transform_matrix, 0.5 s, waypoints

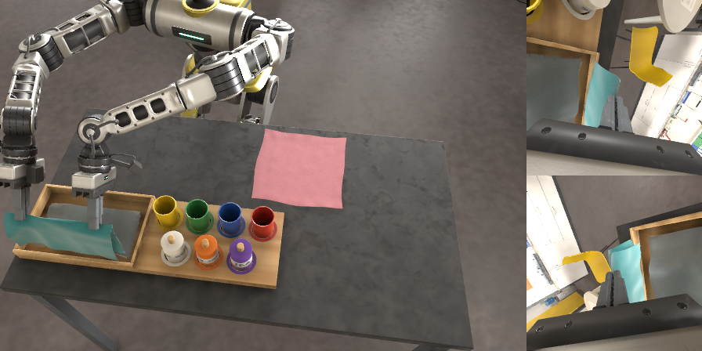R 707 -143 165, 67 16 -73, -70 -18 -69, 2. L 667 23 163, 66 16 -73, 71 18 68, 2. Base. Camera 952 533 1003, -53 -20 -82, -36 93 0
right matrix: 0.237 -0.705 0.669 0.707 -0.971 -0.176 0.159 -0.143 0.006 -0.687 -0.726 0.165; gripper: 0.002
left matrix: -0.240 0.708 0.665 0.667 0.971 0.180 0.159 0.023 -0.008 0.683 -0.730 0.163; gripper: 0.002
base: 0.000 0.000 0.000

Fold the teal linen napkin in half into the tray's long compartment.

right matrix: 0.240 -0.681 0.691 0.720 -0.971 -0.173 0.167 -0.140 0.006 -0.711 -0.703 0.164; gripper: 0.003
left matrix: -0.240 0.685 0.688 0.680 0.971 0.175 0.164 0.024 -0.008 0.707 -0.707 0.163; gripper: 0.004
